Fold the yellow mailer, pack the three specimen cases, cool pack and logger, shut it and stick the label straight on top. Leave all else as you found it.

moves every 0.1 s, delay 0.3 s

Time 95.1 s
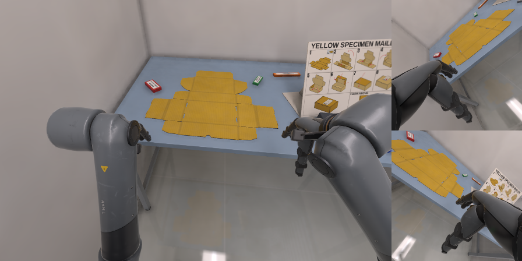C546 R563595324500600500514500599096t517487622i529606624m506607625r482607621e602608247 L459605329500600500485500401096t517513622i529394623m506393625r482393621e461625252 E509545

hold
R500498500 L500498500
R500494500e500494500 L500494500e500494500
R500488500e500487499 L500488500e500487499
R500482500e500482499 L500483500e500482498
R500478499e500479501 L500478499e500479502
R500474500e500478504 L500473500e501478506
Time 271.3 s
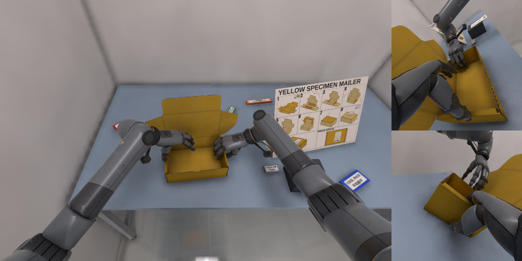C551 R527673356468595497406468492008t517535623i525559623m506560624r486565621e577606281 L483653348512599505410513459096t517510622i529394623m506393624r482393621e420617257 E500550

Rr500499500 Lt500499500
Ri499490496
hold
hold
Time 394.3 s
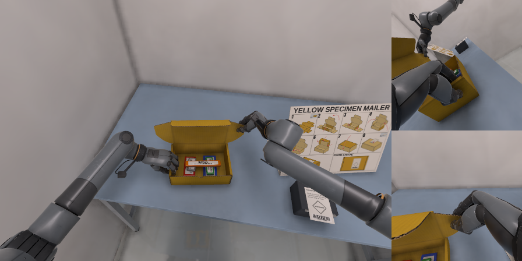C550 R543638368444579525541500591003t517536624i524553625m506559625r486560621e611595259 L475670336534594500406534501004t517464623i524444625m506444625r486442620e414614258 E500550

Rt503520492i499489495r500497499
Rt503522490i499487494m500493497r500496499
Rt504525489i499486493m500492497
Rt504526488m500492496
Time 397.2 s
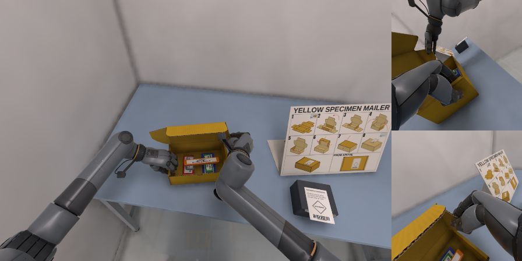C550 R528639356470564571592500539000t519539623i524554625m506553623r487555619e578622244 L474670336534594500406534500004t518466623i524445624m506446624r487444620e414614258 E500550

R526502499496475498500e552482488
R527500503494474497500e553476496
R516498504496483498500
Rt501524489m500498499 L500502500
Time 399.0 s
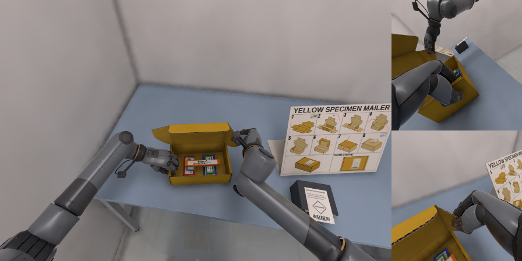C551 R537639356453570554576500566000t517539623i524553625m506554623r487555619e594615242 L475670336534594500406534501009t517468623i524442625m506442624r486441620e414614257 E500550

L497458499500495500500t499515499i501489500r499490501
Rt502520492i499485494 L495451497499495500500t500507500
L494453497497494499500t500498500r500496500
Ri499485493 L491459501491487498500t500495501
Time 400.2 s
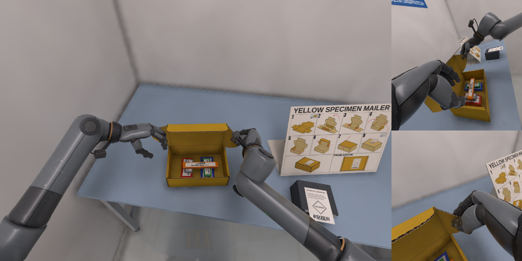C551 R536639356453570554575500566000t517539623i524552625m506554623r487556620e594615242 L465631338543590489424529441039t517481624i526426625m506426624r485426621e403611246 E500550

L492496510492472495500
L494501510494472495500
L495503511495472496500e520515485
L496504512494471496500e526517487
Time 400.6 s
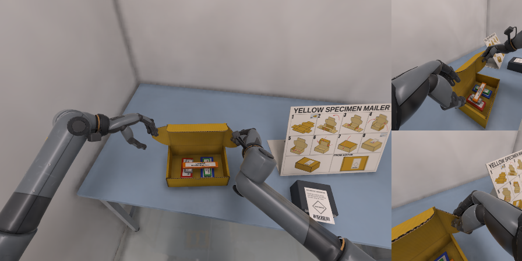C551 R536639356453570554575500566000t517539623i524552625m506554623r487556620e594615242 L460624343554584493460518410039t517481624i526426625m506426624r485425621e404612241 E500550

L496505513494472496500e530516491
L496505513495472496500e533515494
L497506513494472496500
L497506513494471496500
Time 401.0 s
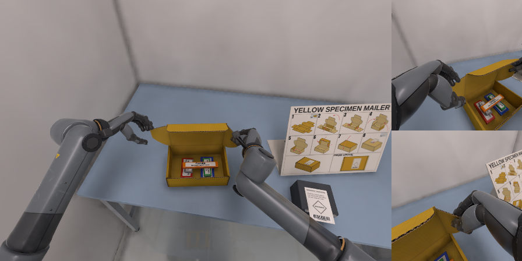C551 R536639356453570554575500566000t517539623i524552625m506554623r487556620e594615242 L458624348558581508497512401039t517481624i526426625m506426624r485425621e414618236 E500550

L498505512495473496500
L499503507497483498500
L501501503
hold
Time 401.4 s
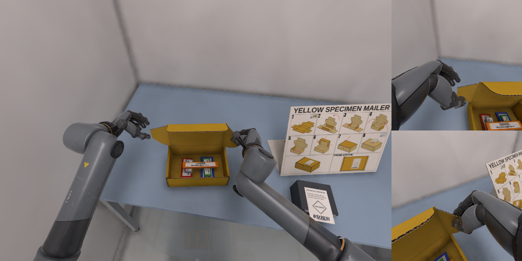C551 R536639356453570554575500566000t517539623i524552625m506554623r487556620e594615242 L455627355556578526539502408039t517481624i526426625m506426624r485425621e429624236 E500550

hold
Ri499486494m500497499r500498499
hold
L500504501499501500500
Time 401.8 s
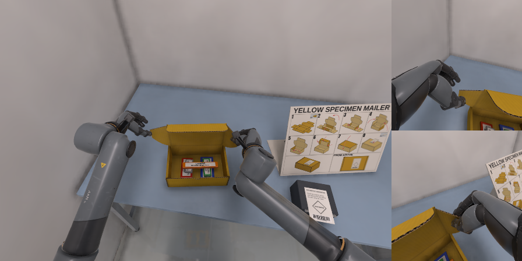C551 R536639356453570554575500566000t517539623i524552625m506554623r487556619e594615242 L455627356554578530548500412039t517481624i526426625m506426624r485425621e432624237 E500550

L500511504499503500500
L503516507500503500500
L508517507
L513517506e502500502
L514517506e495499503
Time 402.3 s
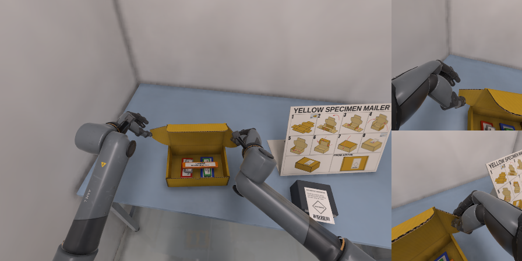C551 R536639356453570554575500566000t517539623i524552625m506555624r487556619e594615242 L455630357555579528546500411039t517481624i526426625m506426624r485425621e431624238 E500550

L510514505e493498503
L504507502
hold
hold
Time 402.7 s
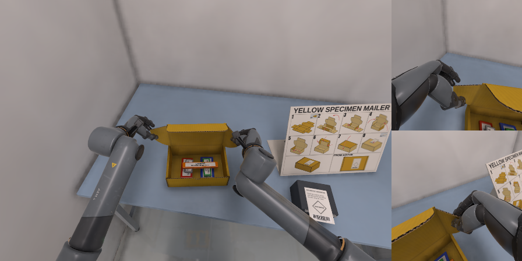C551 R536639356453570554575500566000t517539623i524552625m506555624r487556619e594615242 L460638360555579528545500411039t517481624i526426625m506426624r485425621e430624239 E500550

hold
Le490498502
Le473493504
Le462488507
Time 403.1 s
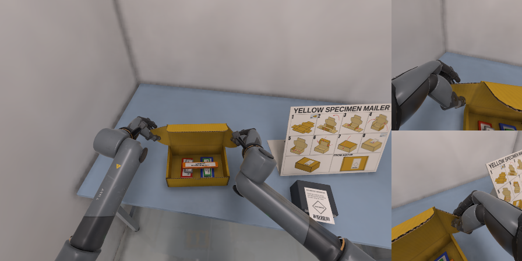C551 R536639356453570554575500566000t517539623i524552625m506555624r487556619e594615242 L461639360555578528545500411039t517481624i526426625m506426624r485425621e430624239 E500550

Le461484509
L500499500500501500500e462482510
Le464479511
Le466477512
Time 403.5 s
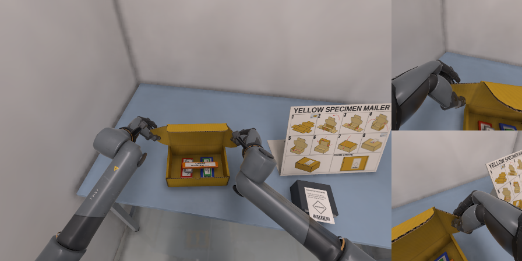C551 R537639356453570554575500566000t517539623i524552625m506555624r487556619e594615242 L461639360555579528545500411039t517481624i526426625m506426624r485425621e416619241 E500550

Le469476513
Le471475514
Le477477513
hold
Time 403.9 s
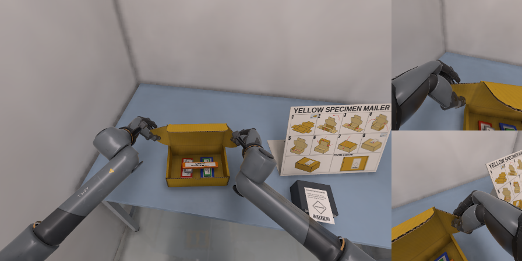C551 R536639356453570554575500566000t517539623i524552625m506555624r487556619e594615242 L461639360555579528545500411039t517481624i526426625m506426624r485425621e402609246 E500550

L500500500
hold
hold
Lt500495500i500505500m500505500r500505500
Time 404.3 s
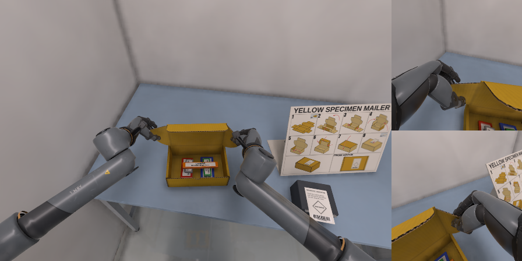C551 R536639356453570554575500566000t517539623i524552625m506555624r487556619e594615242 L461639360555579527545500411039t517481624i526426625m506426624r485425621e396604250 E500550

hold
Lt500495500i500505500m500505500r500505500
Lt500495500i500505500m500505500r500505500
Lt500495500i500505500m500505500r500505500
Rt502519492r500497499 Lt500495500i500505500m500505500r500505500
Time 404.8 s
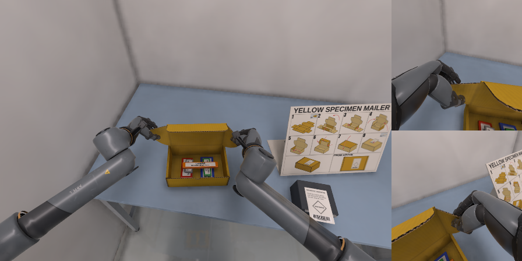C551 R536639356453570554575500566000t517539623i524552625m506555624r487556619e594615242 L461639360555579527545500411028t517476624i525431625m506431624r485431621e396604250 E500550

Lt500495500i500505500m500505500r500505500
Lt500495500i500505500m500505500r500505500
Lt500495500i500505500m500505500r500505500
Lt500495500i500505500m500499500r500505500
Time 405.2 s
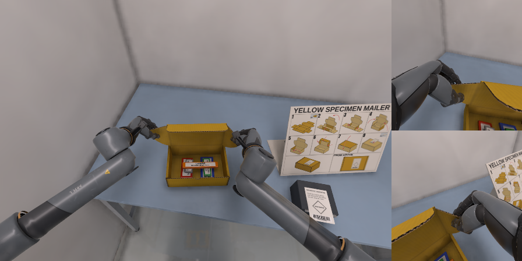C551 R536639356453570554575500566000t517539623i524552625m506555624r487555619e594615242 L461639360555579527545500411017t517471624i525437625m506436625r486437621e396604250 E500550

Lt500495500i500505500m500498500r500505500
Lt500494500i499505500r500501500
Lt500494500i499506500
Lt500495498i500502499m500502499r500502499
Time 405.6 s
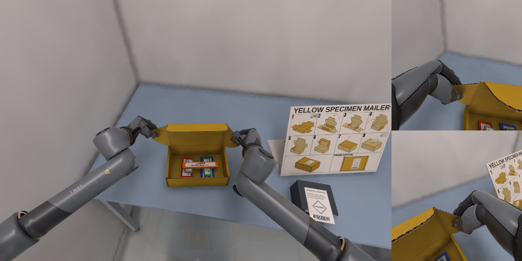C551 R536639356453570554575500566000t517539623i524552625m506555624r487555619e594615242 L461639360555579527545500411008t517465624i524443625m506438625r486442621e396604250 E500550

L500500500t502486494i499507496m500505498
Lt503477489i499512494m500508497r500505498
Lt504474487i499514493m500507497r500506498
Lt504475488
